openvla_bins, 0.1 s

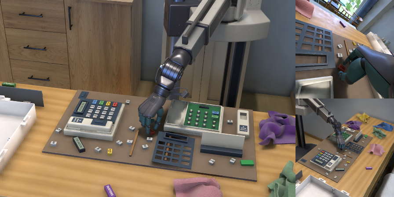R 15 115 1654, -3 84 54, -71 36 -60, 10, tips 15 27 122, 15 68 123, 6 36 87, -9 31 78, -19 32 71. Base. Camera 1025, 3 -84 -54

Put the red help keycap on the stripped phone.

127 129 129 128 128 128 11 128 128 128 128 129 128 128 128 128 128 128 128 128 128 128 128 128 128
